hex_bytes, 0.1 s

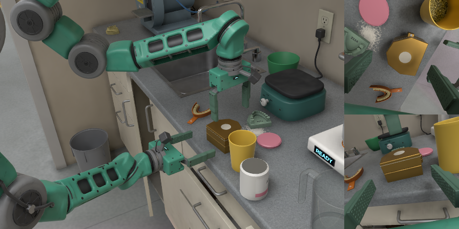R 19 671 884, 85 10 52, 53 0 -85, 104. L 117 592 935, 0 100 0, -85 0 -53, 104. Base. Camera 709, -5 54 84, 100 9 0

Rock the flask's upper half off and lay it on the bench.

8008008008008008000087F68057F880080080000F800800800
